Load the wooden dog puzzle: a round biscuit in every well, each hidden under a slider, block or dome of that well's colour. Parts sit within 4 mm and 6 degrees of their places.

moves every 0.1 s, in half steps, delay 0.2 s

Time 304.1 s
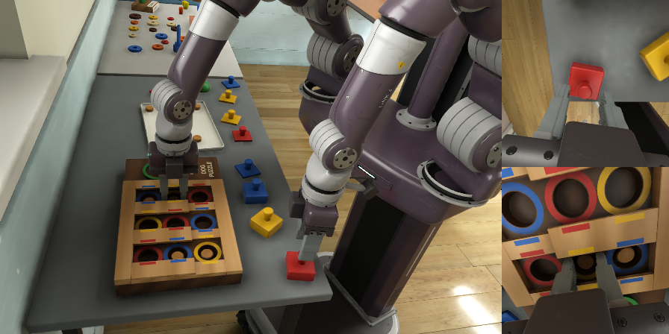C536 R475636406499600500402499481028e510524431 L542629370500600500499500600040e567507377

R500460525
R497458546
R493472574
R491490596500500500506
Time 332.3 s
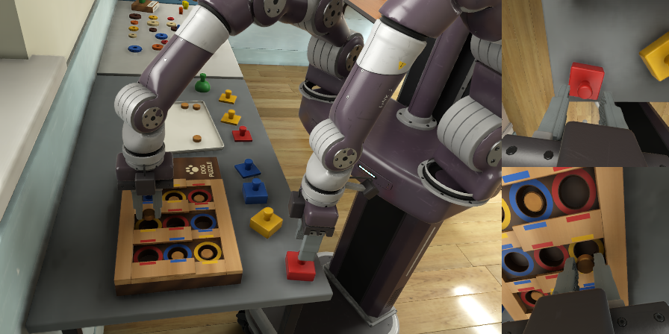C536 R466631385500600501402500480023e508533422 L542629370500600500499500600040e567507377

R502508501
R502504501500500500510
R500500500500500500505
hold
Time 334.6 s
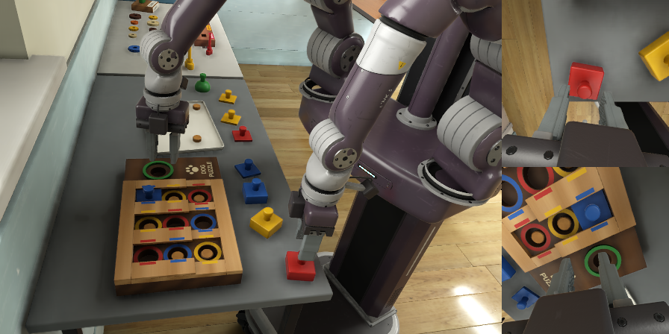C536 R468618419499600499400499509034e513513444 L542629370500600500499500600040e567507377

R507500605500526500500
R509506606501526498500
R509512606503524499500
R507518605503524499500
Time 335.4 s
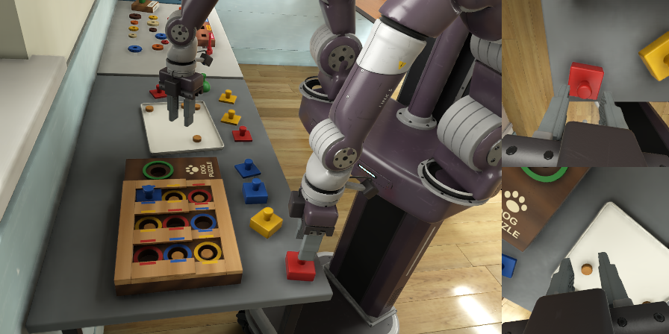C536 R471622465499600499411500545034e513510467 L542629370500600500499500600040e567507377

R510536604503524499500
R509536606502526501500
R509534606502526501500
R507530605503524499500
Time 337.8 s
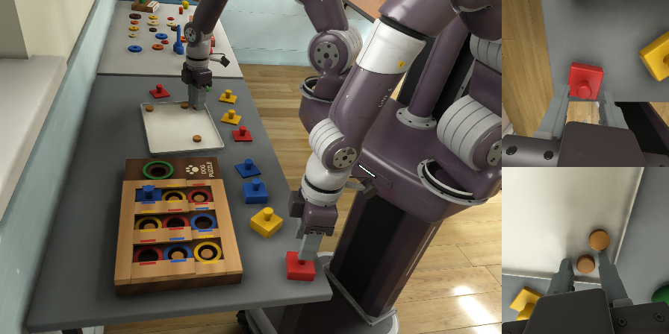C536 R475642522500600500440500580025e507527501 L542629370500600500499500600040e567507377

hold
R503498499500500500496
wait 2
R502496501
R502490501
R501474498
R502460492
R502448476499494502500
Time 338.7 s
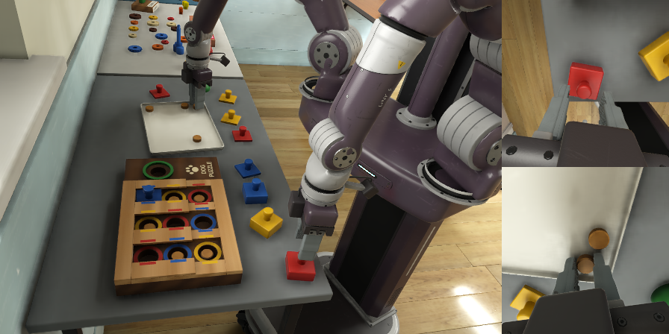C536 R475641522500600500440500580023e508526501 L542629370500600500499500600040e567507377

R503442454500488500500
R505448427500482500500
R504460403500476500500
R507476391498474499500
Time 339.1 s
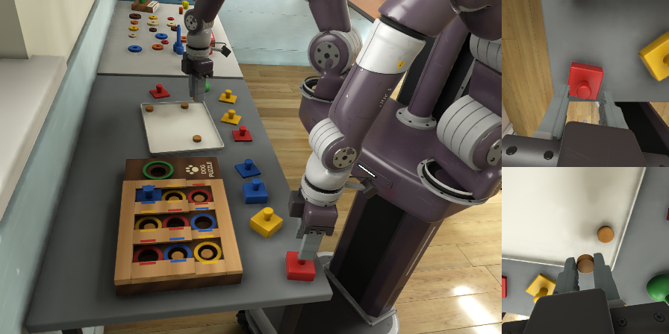C536 R475631517500600500437500578023e511518496 L542629370500600500499500600040e567507377

R506488388498474499500
R506496388497472501500
R506498388497472501500
R507498387497472501500
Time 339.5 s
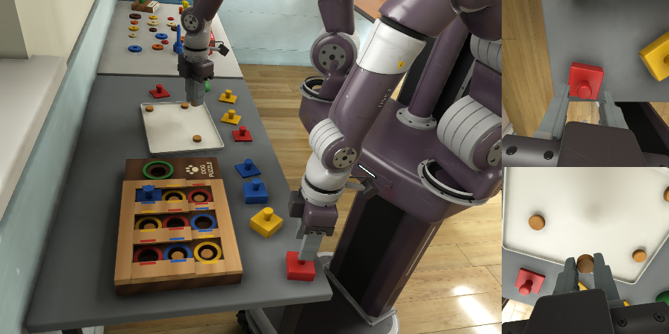C536 R476625494500600501424499565023e514511482 L542629370500600500499500600040e567507377

R507498387498472499500
R506498388498474499500
R504500387497474501500
R504500387497472501500
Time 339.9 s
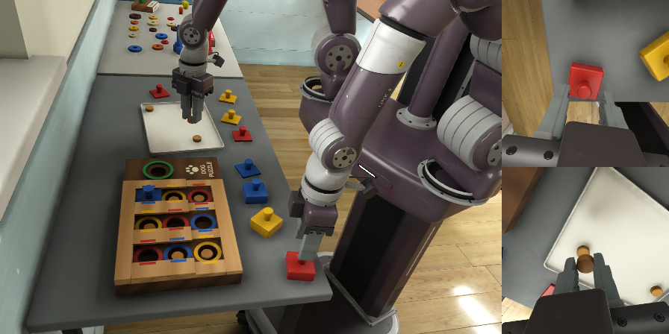C536 R477625470500600501412499547023e514510469 L542629370500600500499500600040e567507377

R506498388497472501500
R506498388497472501500
R506500388497472501500
R504500387497474501500
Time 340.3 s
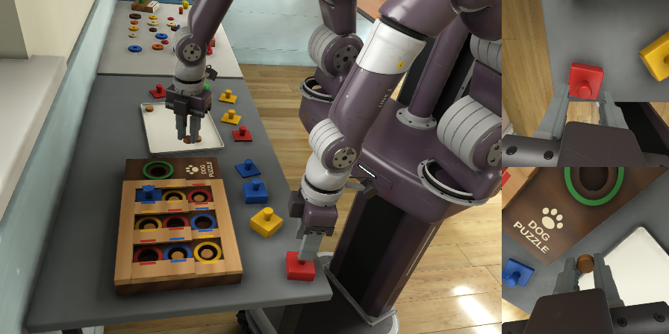C536 R477625446499600501404499529023e515511456 L542629370500600500499500600040e567507377

R504500387498474499500
R504500387498472499500
R504500387497472501500
R504500387497474501500
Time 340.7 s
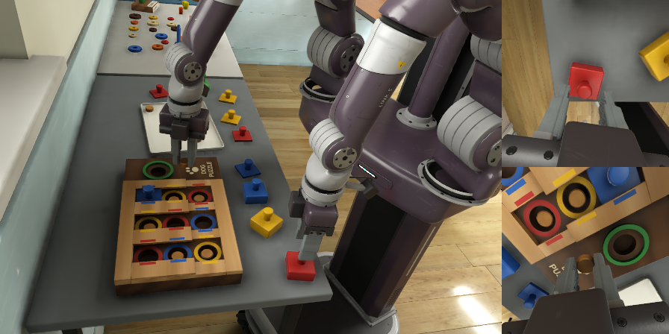C536 R478625422499600501400499509023e515514443 L542629370500600500499500600040e567507377

R505500390497474501500
R505510406497476501500
R504522429497482501500
R501534457497490501500
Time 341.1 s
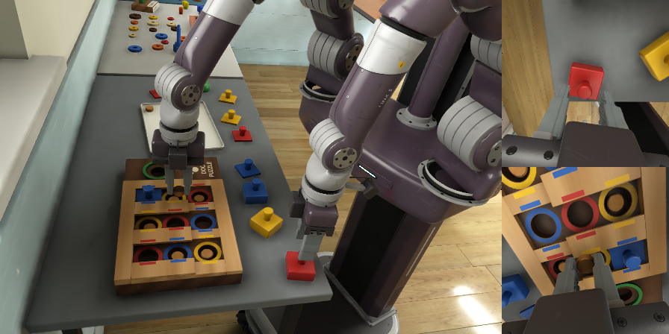C536 R479625397499600500401499489023e516520430 L542629370500600500499500600040e567507377

R501544482
R500536496
R502520501
R502510501
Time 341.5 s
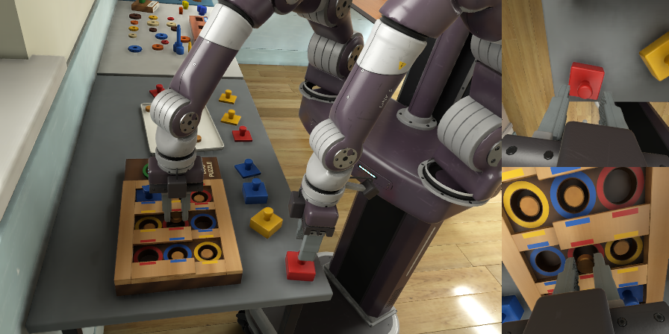C536 R479633387499600500402499480023e515527423 L542629370500600500499500600040e567507377

R502506501500500500510
R502502501500500500505
hold
hold
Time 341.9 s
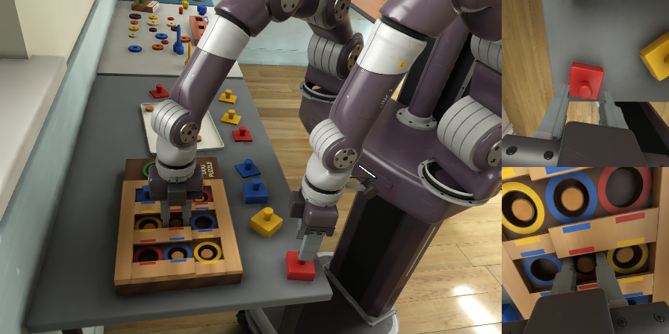C536 R479636387499600499402499480033e514530422 L542629370500600500499500600040e567507377

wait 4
R501500503
hold
hold
R501496503
R501492503
R502482501
R502472505
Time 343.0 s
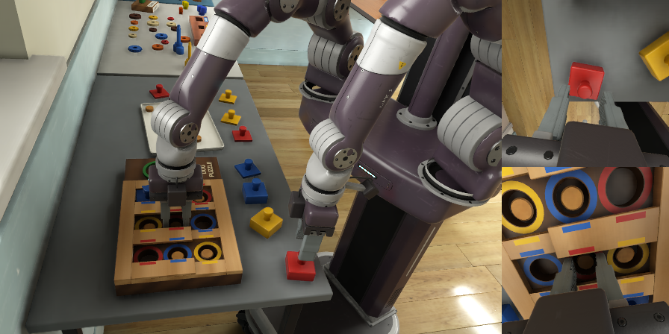C536 R479636387499600499402499480028e514530422 L542629370500600500499500600040e567507377

R505462524
R507458545500502500500
R510460575500506500500
R514464597501508498512
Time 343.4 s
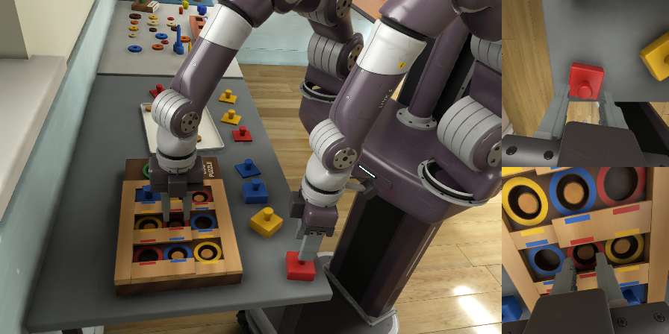C536 R479631389499600499402499480028e515525424 L542629370500600500499500600040e567507377

R514476609501508498500
R515488612503506499500
R516496613503506499500
R516500613503508499500
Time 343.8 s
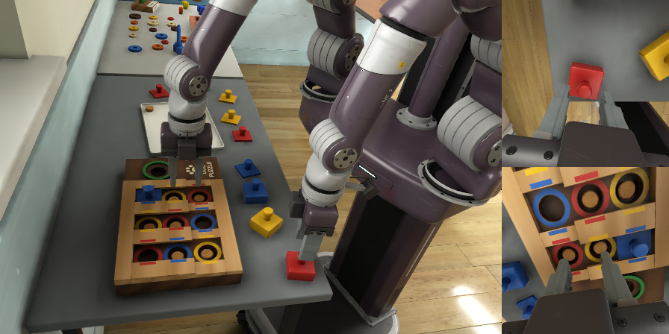C536 R482624408499600499401499485040e518514437 L542629370500600500499500600040e567507377

R516504613502508501500
R515506612500508500500
R516508613501508498500
R516510613503508499500
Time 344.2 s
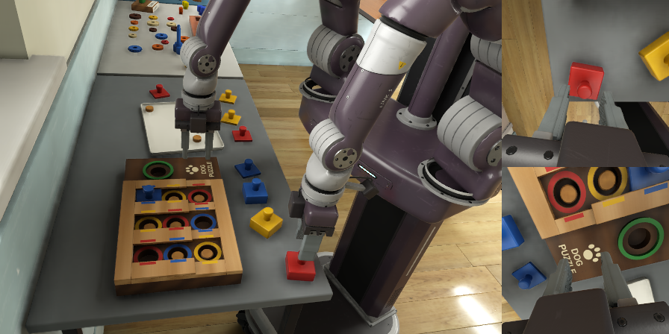C536 R485624433499600499400499491040e520509450 L542629370500600500499500600040e567507377

R515510612503508499500
R515508612502508501500
R516508613502508501500
R516510613503508499500
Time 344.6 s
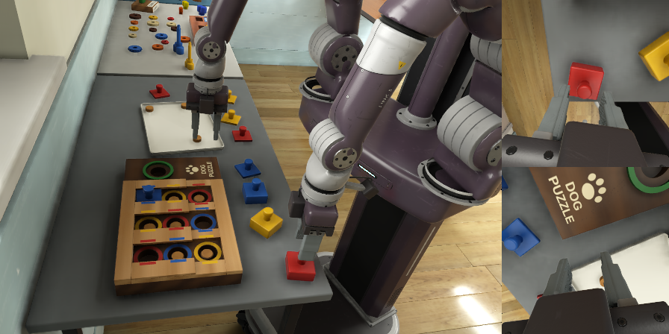C536 R488626457500600499400500497040e520507462 L542629370500600500499500600040e567507377

R515510612503508499500
R515510612504508500500
R517510611504508500500
R517508611503506499500
